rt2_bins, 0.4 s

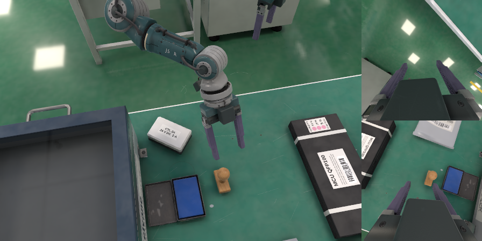R 365 -419 98, 43 -25 -87, -50 -87 0, 60. L 241 -4 112, 0 0 -100, 0 -100 0, 80. Camera 473 -721 753, -33 39 -86, 81 58 -5

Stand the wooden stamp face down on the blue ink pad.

0 141 93 98 128 128 128 64 128 128 128 128 128 128 0
